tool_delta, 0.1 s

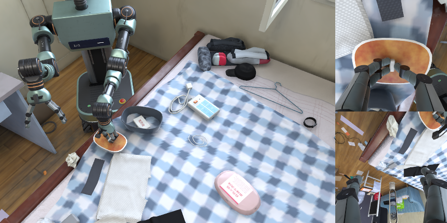R -519 958 718, 9 87 -49, 98 0 18, 126, tips 0 -75 146, 12 74 147, -12 74 147. L -315 1250 828, -1 100 0, -88 0 48, 7, tips 0 15 145, 12 -9 146, -12 -9 146. Camera 1309, -1 78 63, 100 1 0

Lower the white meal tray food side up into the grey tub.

R500500500500500500500 L499499504500500500493t500475487i500517492m500517492
